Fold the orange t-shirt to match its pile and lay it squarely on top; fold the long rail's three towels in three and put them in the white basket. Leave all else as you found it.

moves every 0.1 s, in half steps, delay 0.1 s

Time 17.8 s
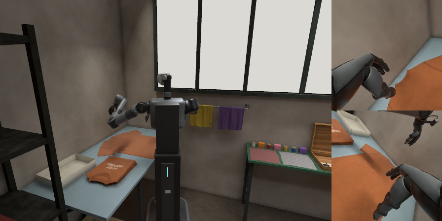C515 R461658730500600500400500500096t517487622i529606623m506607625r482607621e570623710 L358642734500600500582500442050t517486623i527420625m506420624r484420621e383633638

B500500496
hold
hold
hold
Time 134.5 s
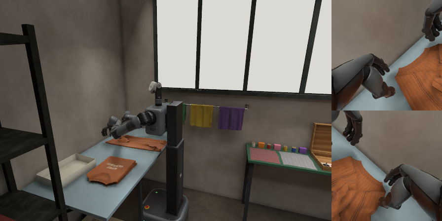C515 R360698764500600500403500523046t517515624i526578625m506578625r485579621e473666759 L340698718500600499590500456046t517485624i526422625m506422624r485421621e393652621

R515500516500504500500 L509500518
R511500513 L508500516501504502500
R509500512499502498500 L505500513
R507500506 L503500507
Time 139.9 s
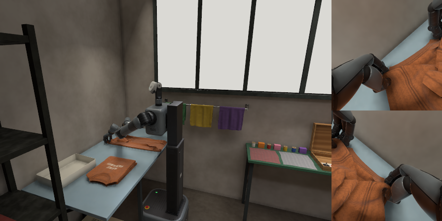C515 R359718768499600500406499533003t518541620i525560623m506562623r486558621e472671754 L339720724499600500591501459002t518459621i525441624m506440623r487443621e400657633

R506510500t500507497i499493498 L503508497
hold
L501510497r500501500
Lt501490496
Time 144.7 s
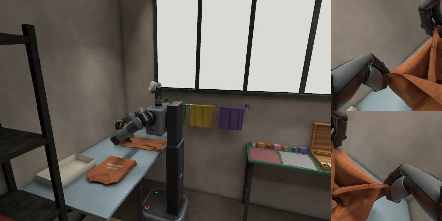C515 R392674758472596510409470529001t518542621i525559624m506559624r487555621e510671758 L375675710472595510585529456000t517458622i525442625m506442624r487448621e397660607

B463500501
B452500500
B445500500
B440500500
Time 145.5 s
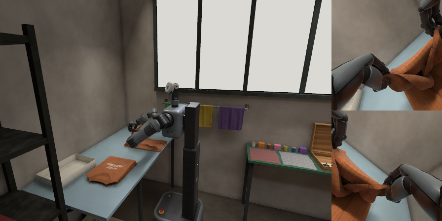C515 R432674743472595510409470529001t518542621i525559624m506559624r487555621e550671743 L415675695472595510585530456000t517458622i525442625m506442624r487448621e437660592

B462500500
B473500500
B487500500
hold
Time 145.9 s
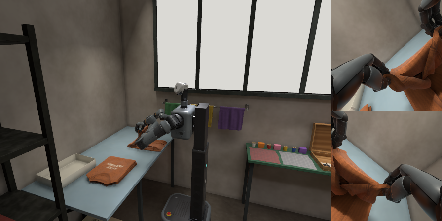C515 R449673737472595510409470529001t518542621i525559624m506559624r487555621e566671737 L432675688471595510585530456000t517458622i525442625m506442624r487448621e453660586

hold
hold
hold
hold
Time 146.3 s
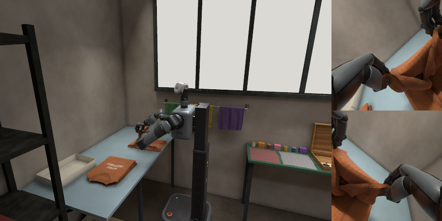C515 R448674737472596510409470529001t518542621i525559624m506559624r487555621e567671737 L432676689472595510585529456000t517458622i525442625m506442624r487448621e454660585

hold
hold
hold
hold
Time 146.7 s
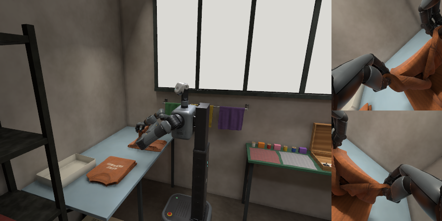C515 R449674737472595510409470529001t518542621i525559624m506559624r487555621e567671737 L432675688472595510585530456000t517458622i525442625m506442624r487448621e454660586

hold
R500498500 L500498500
R496500501 L496500501 B498500500
R493500503 L493500503 B496500500
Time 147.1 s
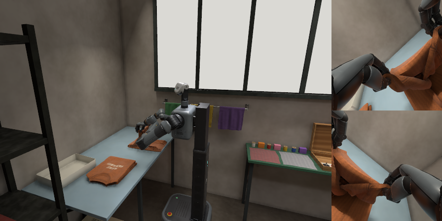C515 R449674737472595510409470529001t518542621i525559624m506559624r487555621e567671737 L432675688472595510585530456000t517458622i525442625m506442624r487448621e454660586

R491500504 L491498504 B495500500
R488498502 L489498504 B494500500
R484498504 L485500506 B492500500
R483500506 L481500505 B490500500
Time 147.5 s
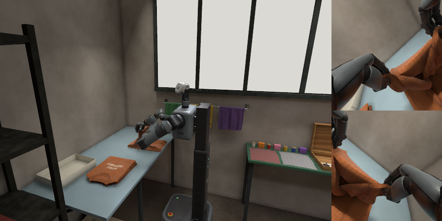C515 R448674737472595510409470529001t518542621i525559624m506559624r487555621e566671737 L432675689472595510585530456000t517458622i525442625m506442624r487448621e455659585

R479500508 L479498506 B489500500
R479500508 L479498508 B488500500
R476498509 L476500509 B487500500
R474500510 L474500510 B486500500
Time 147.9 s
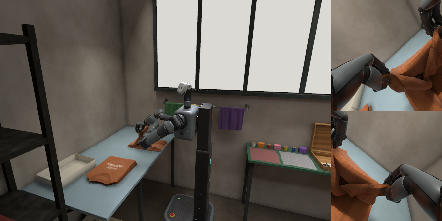C515 R448674737472596510409470529001t518542621i525559624m506559624r487555621e567671736 L432675689472595510585529456000t517458622i525442625m506442624r487448621e459658585

R471498509 L474498510 B486500500
R471500509 L471498509 B485500500
R470500511 L469498510 B484500500
R470498511 L469500510e492486507 B484500500
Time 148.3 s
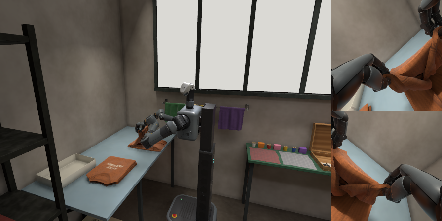C515 R448674737472596510409471529001t518542621i525559624m506559624r487555621e567670735 L431675689472595510585529456000t517458622i525442625m506442624r487448621e464657584

R470498511 L470500511 B484500500
R469500510 L468498510 B484500500
R469500510 L469498510 B484500500
R470500511 L469500510 B484500500
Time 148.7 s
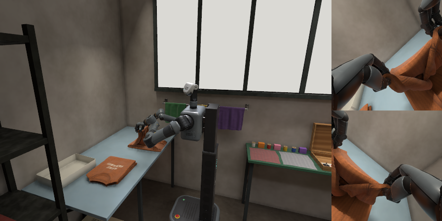C515 R448674737472596510409470529001t518542621i525559624m506559624r487555621e567669733 L431675689472595510585529456000t517458622i525442625m506442624r487448621e470654584

R472500511 L472500511 B485500500
R474498510 L474498510 B486500500
R474498510 L474498510 B487500500
R475500507 L475500507 B487500500
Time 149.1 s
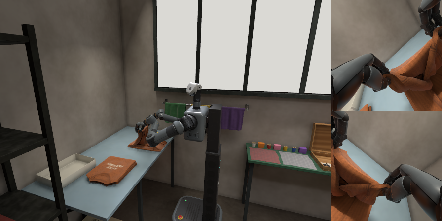C515 R448674737472596510409470529001t518542621i525559624m506559624r487555621e567668731 L431675689472595510585529456000t517458622i525442625m506442624r487448621e475653584

R479500506 L479500506 B489500500
R483500506 L482498505 B490500501
R485500506 L485498506 B491500500
R487500505 L487500505 B493500500
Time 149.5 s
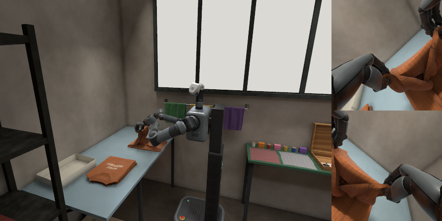C515 R448674737472596510409470529001t518542621i525559624m506559624r487555621e568667729 L431675689472595510585529456000t517458622i525442625m506442624r487448621e480651584

R489498504 L491500504 B495500500
R493500503 L493500503 B496500500
R496500501 L494500502
hold
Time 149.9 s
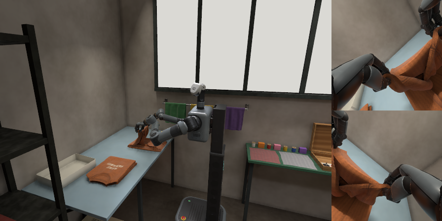C515 R448674737472595510409470529001t518542621i525559624m506559624r487555621e568667728 L431675689472595510585529456000t517458622i525442625m506442624r487448621e482651585

hold
hold
hold
hold
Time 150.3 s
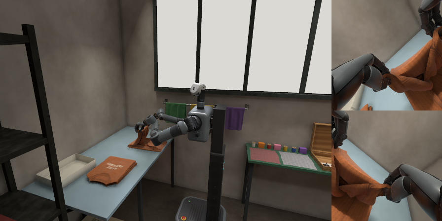C515 R447674737472595510409470529001t518542621i525559624m506559624r487555621e568667728 L431675689472595510585530456000t517458622i525442625m506442624r487448621e482651585

hold
R510502498501500504500 L509502496501500504500
R519504495503500507500 L519504495503500507500
R529506493505500513500 L529506493504500511500
R535506491506500517500 L537508490506500515500
